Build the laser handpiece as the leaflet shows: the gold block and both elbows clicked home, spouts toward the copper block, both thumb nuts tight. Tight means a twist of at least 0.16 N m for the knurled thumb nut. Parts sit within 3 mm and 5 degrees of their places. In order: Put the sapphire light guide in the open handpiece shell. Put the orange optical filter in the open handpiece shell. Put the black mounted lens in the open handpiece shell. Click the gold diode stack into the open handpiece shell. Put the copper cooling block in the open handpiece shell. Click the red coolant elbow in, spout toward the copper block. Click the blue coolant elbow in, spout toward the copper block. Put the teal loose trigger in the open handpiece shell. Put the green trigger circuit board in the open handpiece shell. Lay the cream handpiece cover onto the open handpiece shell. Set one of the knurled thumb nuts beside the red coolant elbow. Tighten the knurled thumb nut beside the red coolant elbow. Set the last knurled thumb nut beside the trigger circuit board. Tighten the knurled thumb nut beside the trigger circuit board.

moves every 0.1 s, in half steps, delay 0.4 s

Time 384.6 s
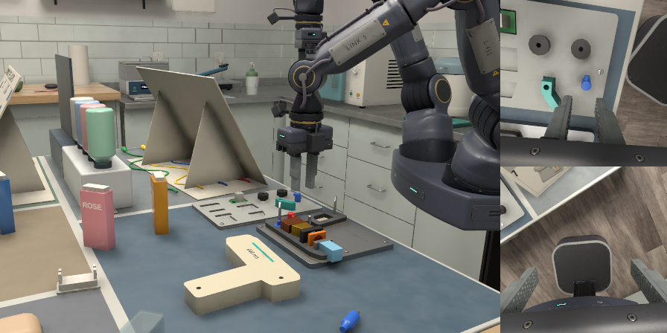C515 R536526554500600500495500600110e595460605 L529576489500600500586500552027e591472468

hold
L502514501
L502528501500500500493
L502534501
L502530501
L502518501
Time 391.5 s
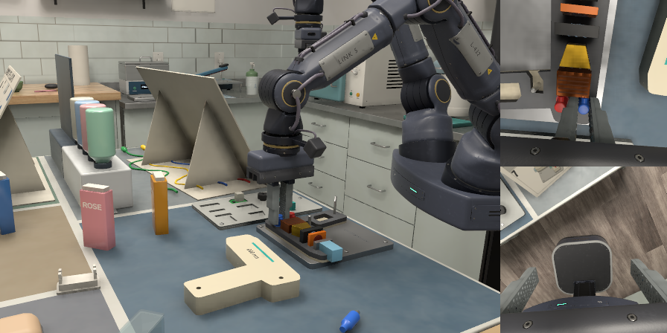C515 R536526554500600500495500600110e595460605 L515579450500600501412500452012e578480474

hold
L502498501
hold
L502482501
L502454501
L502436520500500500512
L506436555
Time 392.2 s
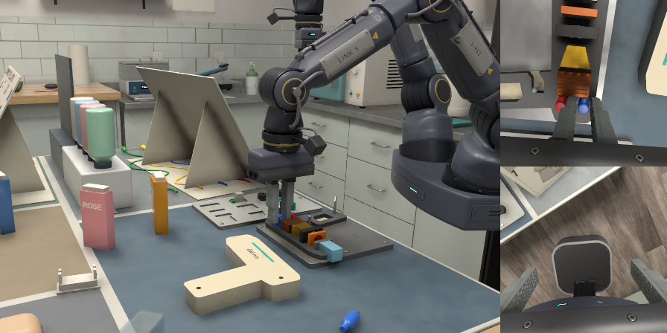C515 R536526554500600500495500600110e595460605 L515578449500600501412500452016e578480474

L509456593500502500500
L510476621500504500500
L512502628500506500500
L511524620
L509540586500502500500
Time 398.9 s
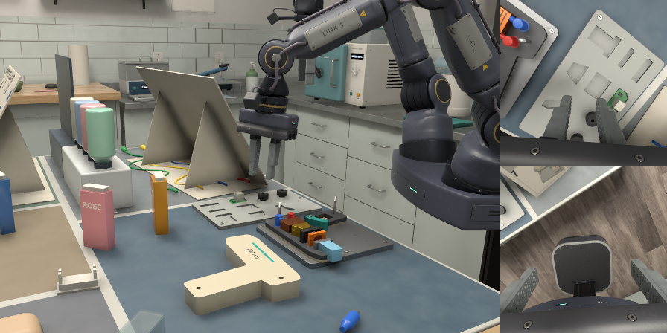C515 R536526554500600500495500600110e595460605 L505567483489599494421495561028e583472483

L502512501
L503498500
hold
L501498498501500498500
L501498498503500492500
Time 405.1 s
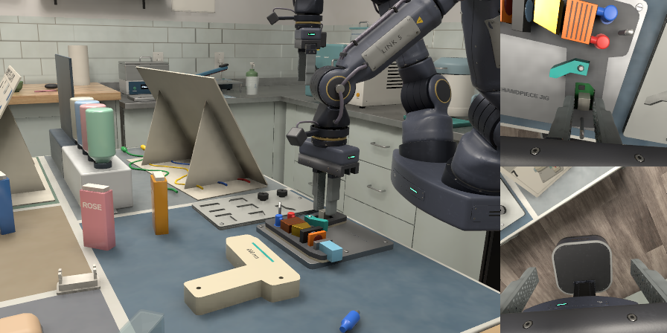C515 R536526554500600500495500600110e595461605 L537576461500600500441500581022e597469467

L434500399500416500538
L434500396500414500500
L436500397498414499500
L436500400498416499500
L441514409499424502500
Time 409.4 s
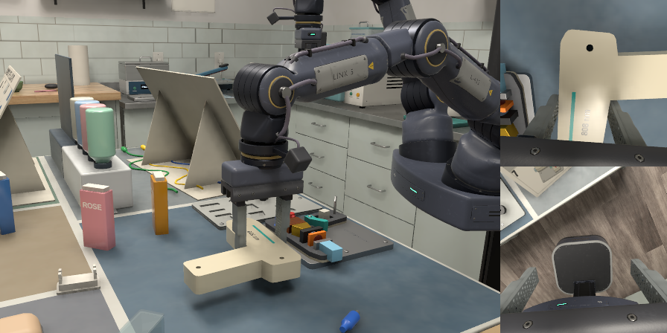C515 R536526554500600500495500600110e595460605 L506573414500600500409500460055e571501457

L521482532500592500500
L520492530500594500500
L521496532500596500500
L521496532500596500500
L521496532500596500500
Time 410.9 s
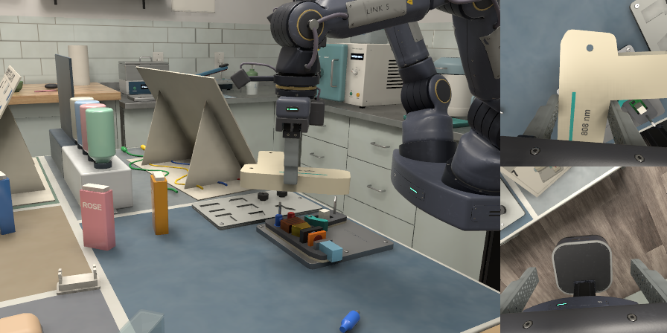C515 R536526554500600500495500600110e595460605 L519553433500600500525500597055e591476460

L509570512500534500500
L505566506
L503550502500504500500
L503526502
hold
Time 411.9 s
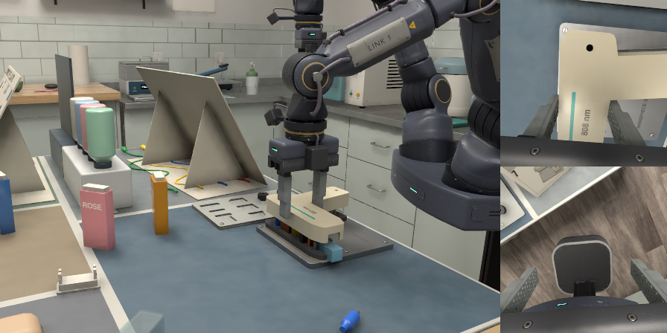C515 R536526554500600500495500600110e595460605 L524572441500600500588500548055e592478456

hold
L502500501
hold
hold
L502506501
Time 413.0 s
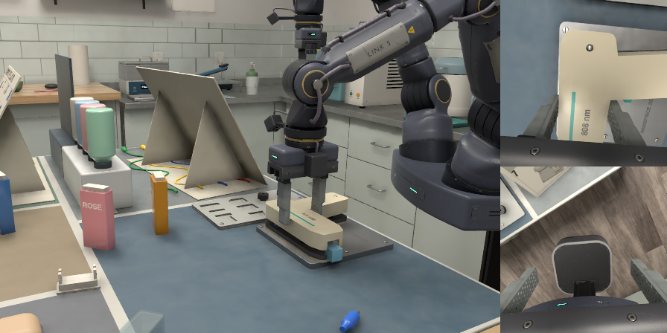C515 R536526554500600500495500600110e595460605 L523575440499600500588501548055e591479455

L502500501500500500511
hold
hold
hold
hold
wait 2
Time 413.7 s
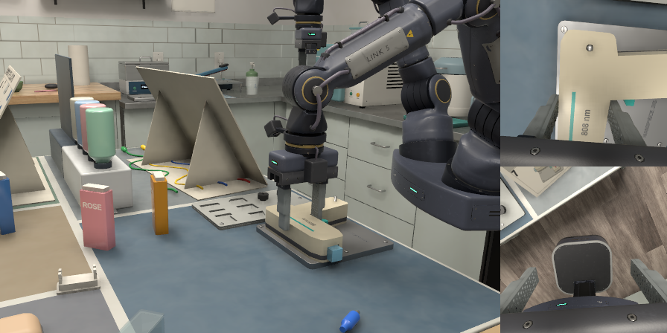C515 R536526554500600500495500600110e595460605 L523577441500600500588500548055e591480455

hold
L502480501
L501462506499496502500
L496442528499476502500
L488438554500450500471
L479456585501420498500
L472482608503398500500
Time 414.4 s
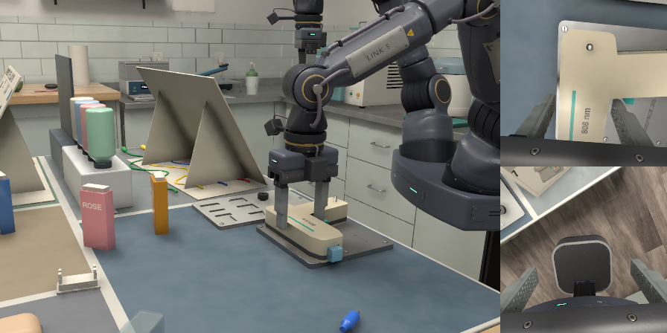C515 R536526554500600500495500600110e595460605 L523575440500600500588500548066e591480455

L470496624502384501500
L470500624500382500500
L469498622500382500500
L469502618502384501500
L472516608502394501500
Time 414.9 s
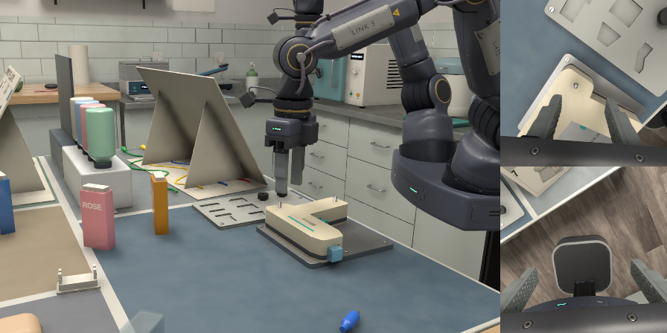C515 R536526554500600500495500600110e595460605 L518565459499600500543500590044e591474465

L478532594503408500500
L487544559503444500500
L494544524500476500500
L502528501
L503510500e495506491
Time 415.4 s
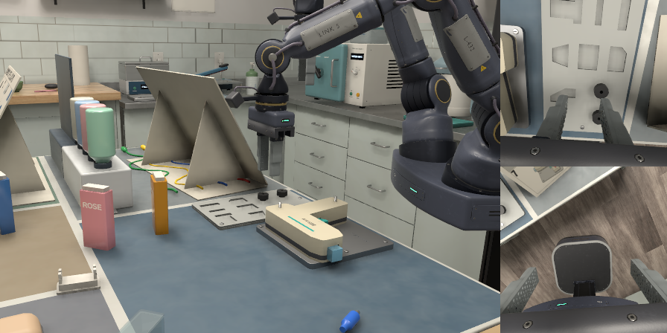C515 R536526554500600500495500600110e595460605 L511568489499600500447500585037e582473484

L503500500502500501500e500502490
Le499502494
hold
L502500501
L500514500
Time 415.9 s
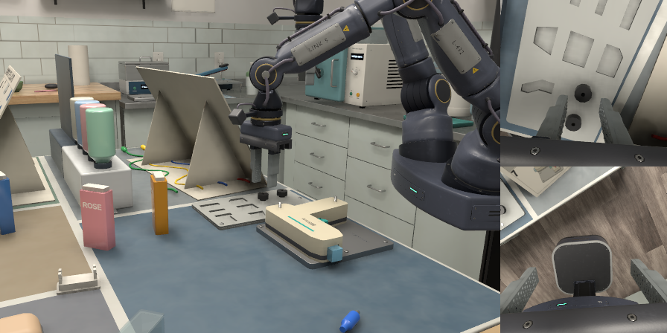C515 R536526554500600500495500600110e595460605 L509575495500600500432500574037e577477489

L498528499500500500493
L500536497
L501532498
L503520500
hold
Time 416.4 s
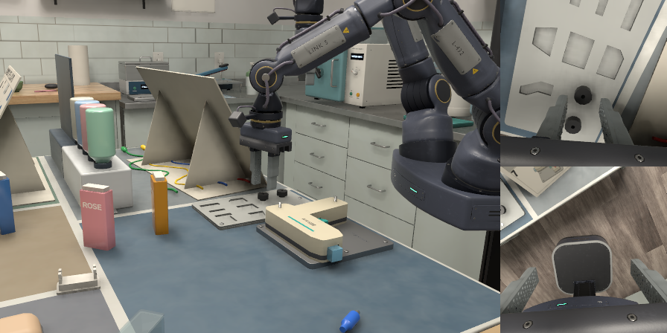C515 R536526554500600500495500600110e595460605 L509577494500600500432499573037e577477488

hold
L502498501499500502493
hold
L502498501500500500493
hold
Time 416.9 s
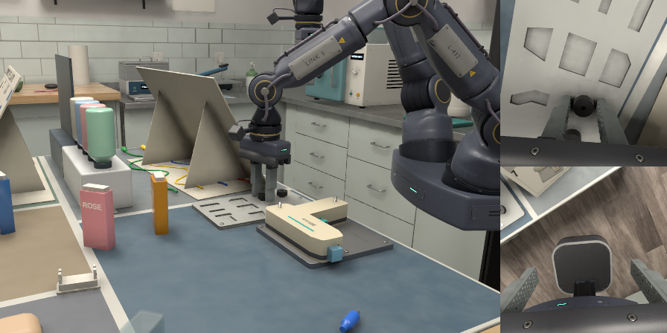C515 R536526554500600500495500600110e595460605 L509583494500600500432499573030e574480488

L500498500500500500493
L502498501500500500504
hold
L503498500
hold
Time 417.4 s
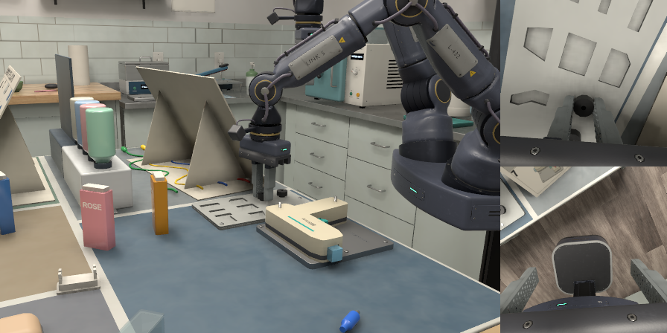C515 R536526554500600500495500600110e595460605 L509583494499600500432500573022e574480488

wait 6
L503472500
L501442498500498500500
L503418490500486500500
L507416478500468500500
L511434453500438500500
L514460433500412500500
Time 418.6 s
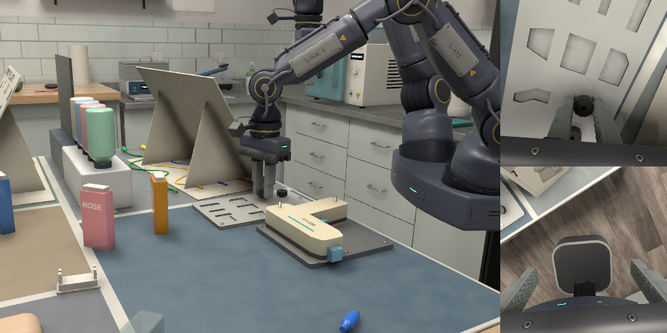C515 R536526554500600500495500600110e595460605 L509580494499600500432500573022e575479488

L516480421500398500500
L515486418500392500500
L517490417500390500500
L517490419500392500500
L516490421500394500500
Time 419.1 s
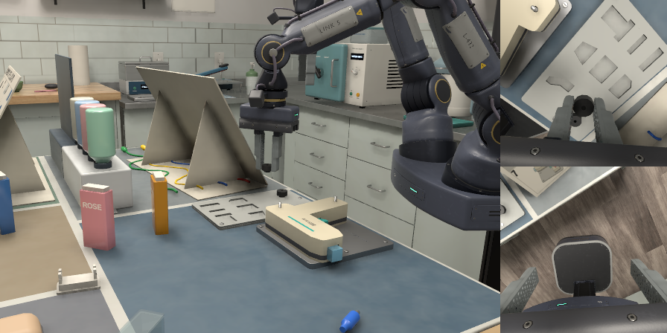C515 R536526554500600500495500600110e595460605 L511564483499600500405499532022e582472487

L514492427500404500500
L513494444500426500500
L509494462500450500500
L505496484499474502500
L502498494
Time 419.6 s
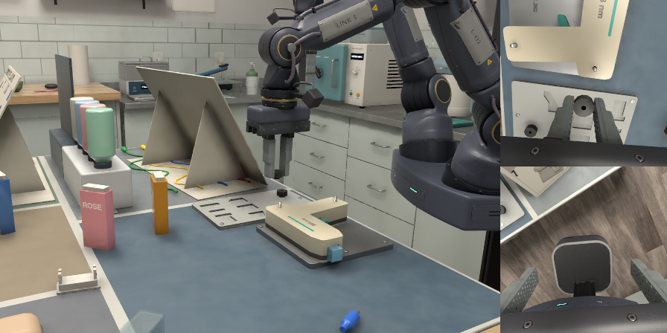C515 R536526554500600500495500600110e595460605 L514562462500600500420500441022e583472485

hold
hold
L503518502501500498500
L502538501
L502546501
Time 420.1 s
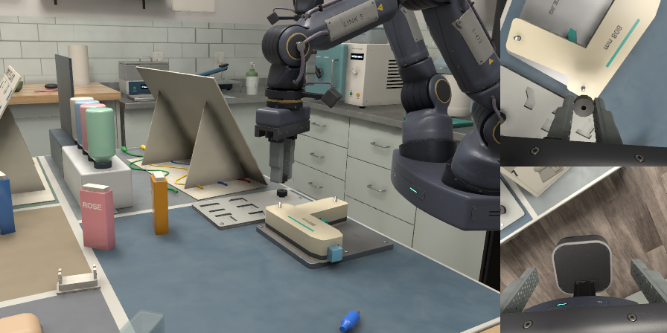C515 R536526554500600500495500600110e595460605 L515561455499600500442499418022e583472485

L500540503
L503532502
L502524501
L502510501
hold
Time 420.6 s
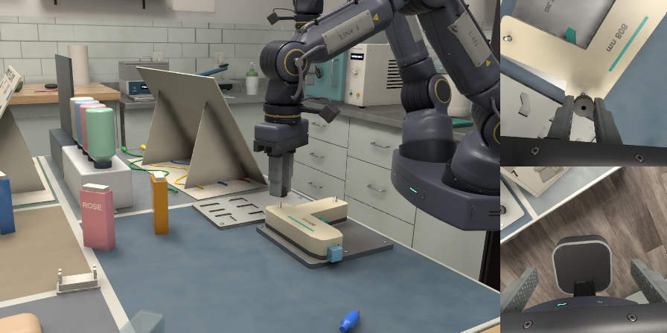C515 R536526554500600500495500600110e595460605 L515568455500600500442500418022e580475484

hold
L502502501500546500500
L502502501500592500500
L502502501500614500500
L502502501500620500500
L502502501502620501500
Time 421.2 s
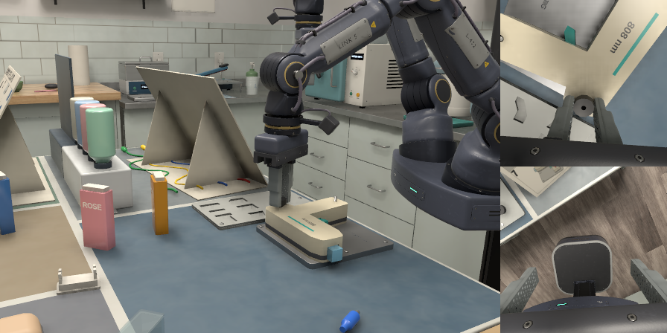C515 R536526554500600500495500600110e595460605 L515572455500600500442500418022e578476484

L502502501502618501500
L502502501500620500500
L502502501500618500500
L502502501500620500500
L502502501500618500500
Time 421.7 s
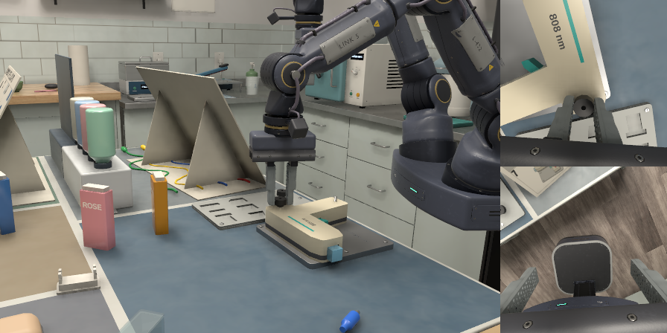C515 R536526554500600500495500600110e595460605 L515572455500600500400500497022e581476477

L502500501502616501500
L502500501502616501500
L502500501500618500500
L502500501500618500500
L502500501502620501500
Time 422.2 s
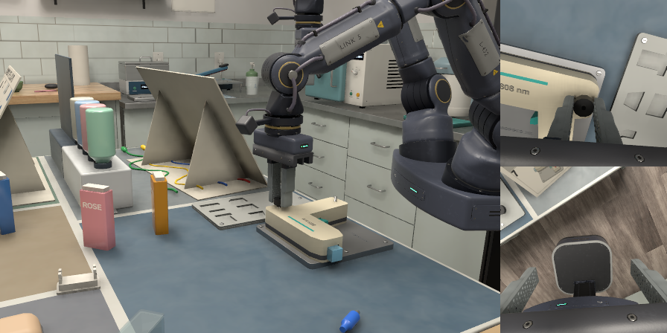C515 R536526554500600500495500600110e595461605 L516572455500600500448500585022e583477470

L502500501500620503500
L502500501499618502500
L502500501500618500500
L502500501500618500500
L502500501500620500500
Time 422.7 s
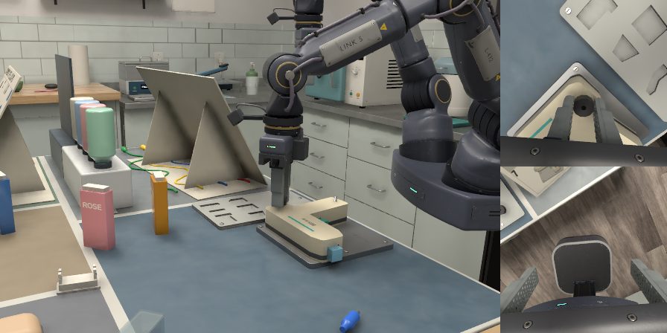C515 R536526554500600500495500600110e595460605 L516573455500600500547500588022e585479463

L502498501500618500500
L502498501499618502500
L502498501502618501500
L502498501502608501510
L502498501500572500507
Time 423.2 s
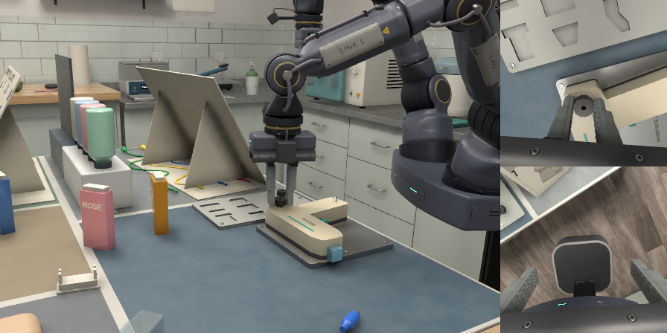C515 R536526554500600500495500600110e595460605 L515573455500600500600500503022e587481457

hold
hold
hold
hold
hold
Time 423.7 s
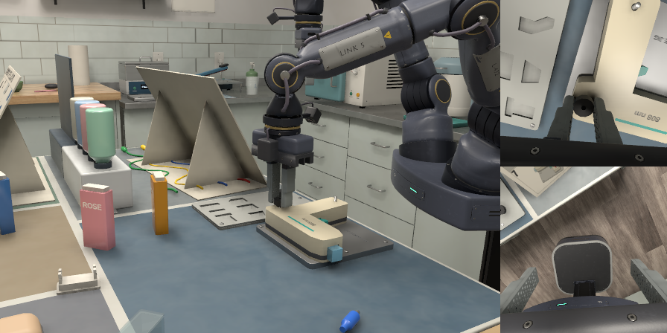C515 R536526554500600500495500600110e595460605 L515573455501600500563500422022e588484452

hold
L502498501500452500500
L502498501500404500500
L502498501499380502500
L503498502499380502500
L503498502500376500500
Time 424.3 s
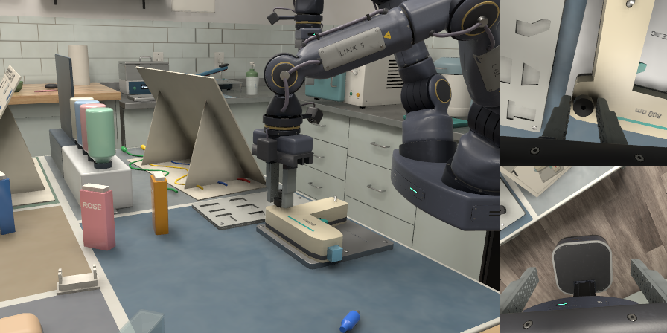C515 R536526554500600500495500600110e595460605 L515573455500600500562500421029e588484452

L500498503500380500500
L502498501500378500500
L502498501500376500500
L502498501500376500500
L502498501500376500500
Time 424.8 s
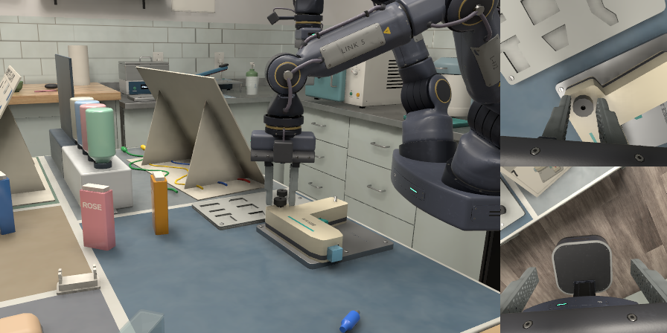C515 R536526554500600500495500600110e595460605 L516573455500600500600500507029e587481457

L502498501501378498500e491496518
L503498502501380498500
L502498501500380500500
L502498501500378500500
L502498501500380500500
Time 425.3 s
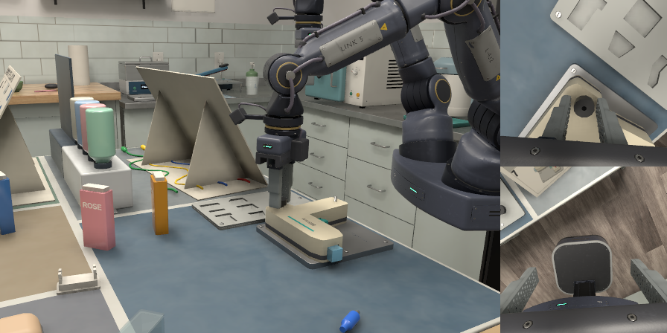C515 R536526554500600500495500600110e595460605 L515573455500600500539500592029e585478464

L502498501500378500500
L502498501500376500500
L502498501500378500500
L502498501500380500500
L503498502500378500500
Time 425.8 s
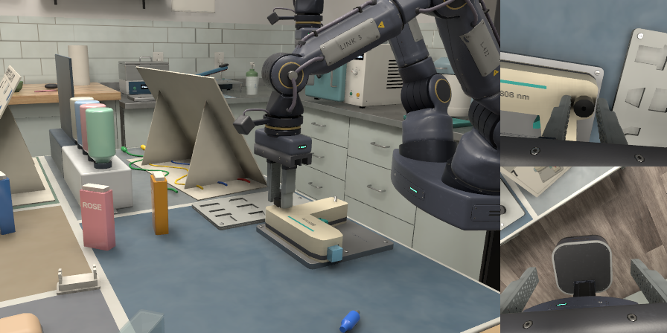C515 R536526554500600500495500600110e595460605 L515573455500600501437500578029e583477470

L503498502500376500500
L502498501500380500500
L502498501500380500500
L502500501501386498493
L502498501500426500500
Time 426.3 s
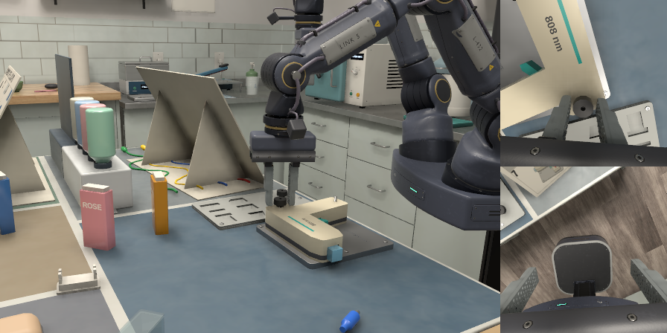C515 R536526554500600500495500600110e595460605 L515573455500600500402500479029e581476478

L502498501500470500500
L503498500500494500493
hold
L503498500500502500493
L503498500500510500504
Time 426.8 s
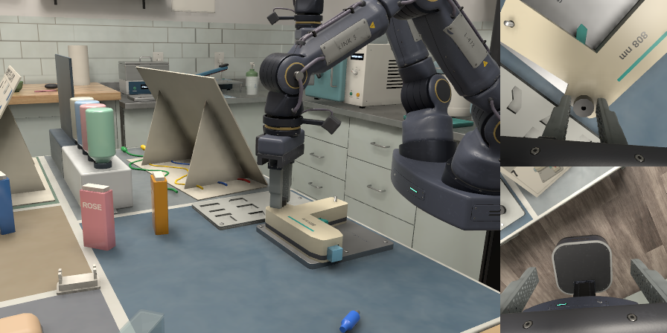C515 R536526554500600500495500600110e595460605 L515573455500600501460501408024e577477486

L503498500500548500500
L503498500500592500500
L503498500500618500500
L503498500500622500500
L503498500499622502500
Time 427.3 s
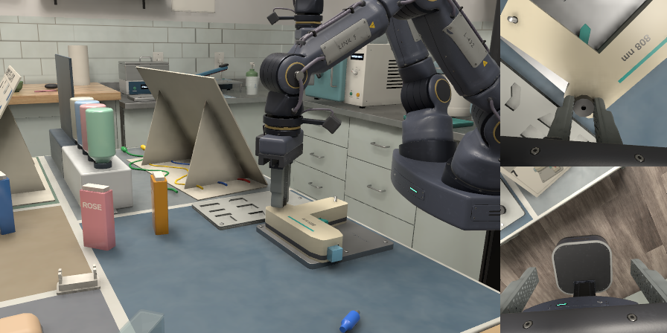C515 R536526554500600500495500600110e595460605 L515573455500600501461500408022e578477486

L503498500499620502500
L503498500500622500500
L502498501500622500500
L502498501502620501500
L502498501502624501500
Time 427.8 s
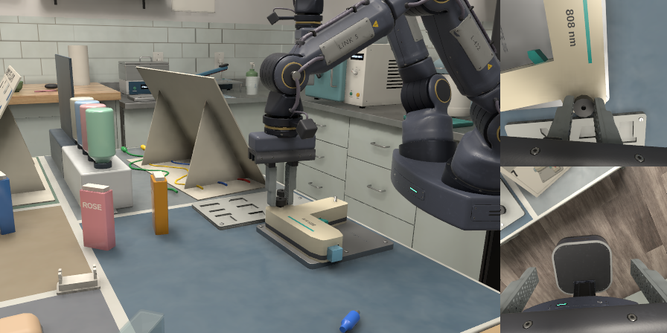C515 R536526554500600500495500600110e595460605 L515573455500600500402500480022e580476478

L502498501500624500500
L500498500499622502500
L500498500502622501500
L502498501502622501500
L502498501499620502500
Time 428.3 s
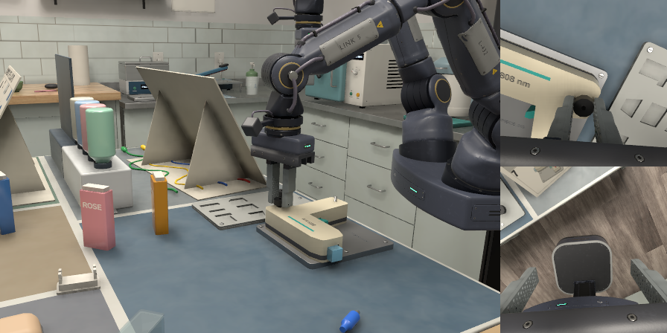C515 R536526554500600500495500600110e595460605 L516573455500600500437500578022e583477470

L502498501499624502500
L502498501500624500500
L502498501502622501500
L502498501502624501500
L502498501500622500500
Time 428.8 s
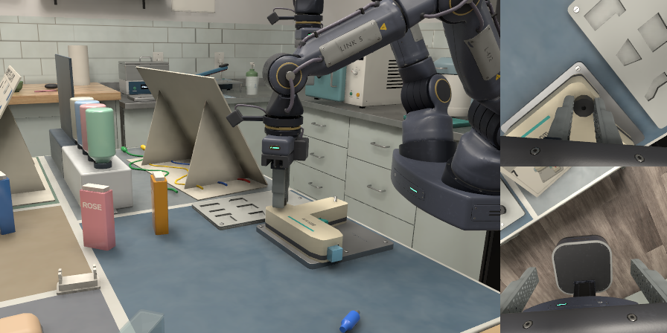C515 R536526554500600500495500600110e595460605 L516573455500600500539500592022e585478463

L502498501499620502500
L502498501499622502500
L502498501502624501500
L502498501502616501510
L502498501502572501507
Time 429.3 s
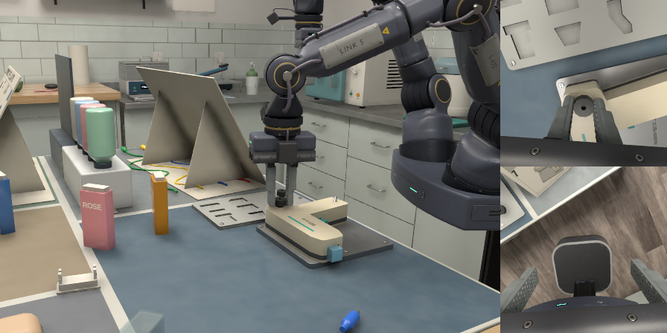C515 R536526554500600500495500600110e595460605 L515573455500600500600500507022e587481457

L502498501499530502500
hold
hold
hold
hold
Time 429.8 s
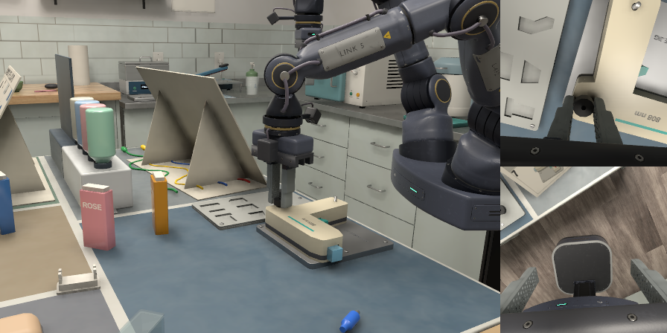C515 R536526554500600500495500600110e595460605 L515573455500600500563500422022e588484452

hold
L502498501500452500500
L502498501500404500500
L500496503500378500500
L503496502500376500500
L503498502500378500500
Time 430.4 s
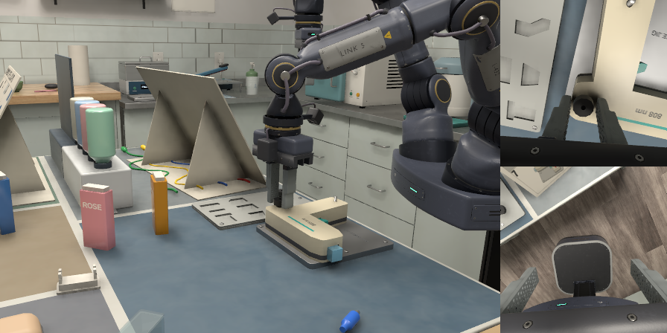C515 R536526554500600500495500600110e595460605 L515573455500600500561500421029e588484452

L503498502500376500500e494494518
L502498501500376500500
L502498501500378500500
L500498503500378500500
L502498501500378500500
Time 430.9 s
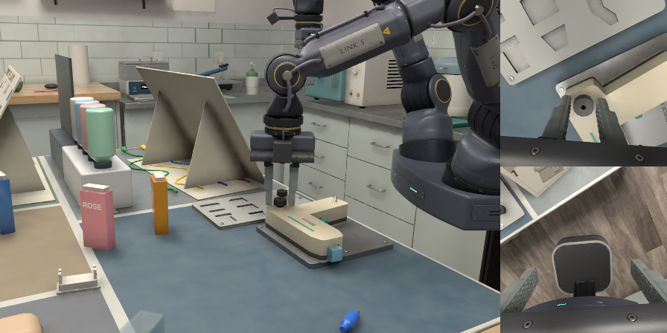C515 R536526554500600500495500600110e595460605 L516573455500600500600500506029e587481457

L502498501500376500500
L502498501500378500500
L503498502501380498500
L502498501500380500500
L502498501500376500500
